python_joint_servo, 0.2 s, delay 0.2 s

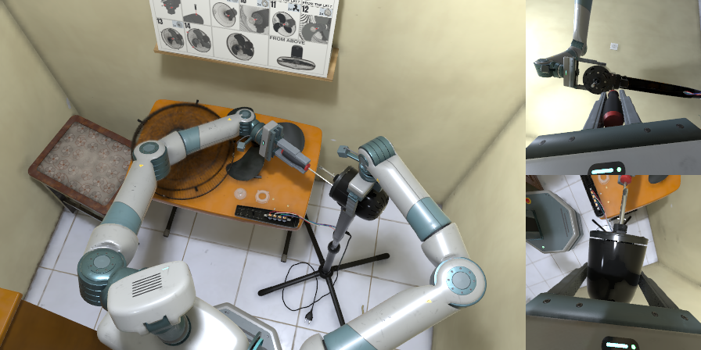R joints 105 38 -97 97 -79 92 -18, 625 -214 983, 1 -3 -100, 97 -23 1, 108. L joints 65 26 -79 59 -11 71 3, 673 -6 915, -23 -97 7, -30 0 -95, 30. Torso joints 627. Base. Camera 29 -257 2259, 37 23 -90, 48 -88 -3
right.servo_j([1.838, 0.660, -1.694, 1.698, -1.381, 1.607, -0.318])
right.gripper.move(0.108)
left.servo_j([1.136, 0.451, -1.375, 1.029, -0.198, 1.248, 0.056])
left.gripper.move(0.030)
torso.move(0.627)
base.move(0.000, 0.000, 0.000)

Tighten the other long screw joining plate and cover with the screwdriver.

right.servo_j([1.838, 0.660, -1.694, 1.693, -1.380, 1.606, -0.315])
right.gripper.move(0.098)
left.servo_j([1.248, 0.423, -1.618, 0.955, 0.028, 1.276, 1.025])
left.gripper.move(0.000)
